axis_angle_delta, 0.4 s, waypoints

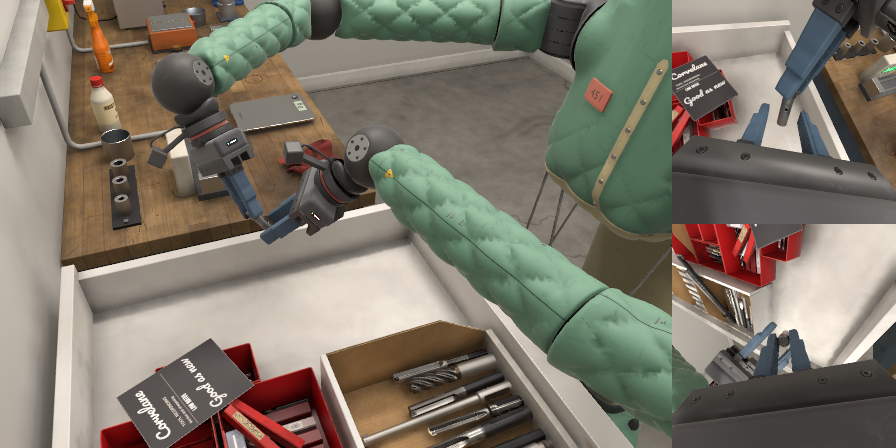R 838 1 236, -28 47 -84, 31 -78 -54, 17. L 808 19 209, 66 -34 -67, -47 -88 -1, 41. Camera 932 660 748, -26 -72 -64, -94 34 0

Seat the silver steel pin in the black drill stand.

right position: 2.0 -2.4 0.5; rotation: -0.74 -0.56 -0.38 0.6; gripper: 0.0
left position: -1.8 1.0 1.8
